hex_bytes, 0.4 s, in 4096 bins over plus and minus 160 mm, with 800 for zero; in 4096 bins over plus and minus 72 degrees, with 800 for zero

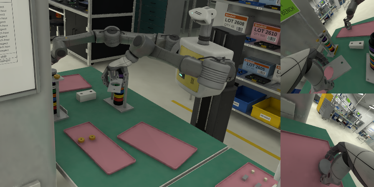R -534 734 1617, 0 100 0, -100 0 7, 58, tips 13 14 134, 26 88 135, 7 88 136, -11 43 72. L -68 543 1226, 0 100 0, 100 0 1, 53, tips 13 -16 134, 26 -85 135, 7 -85 135, -11 -47 60. Base. Camera 755, 4 43 90, 100 -9 0

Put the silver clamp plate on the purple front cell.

7FC8018018008008006FF800800800800800800800800800800800800BF28525A08017FF676A27800800800800800800800800800800800800800800800
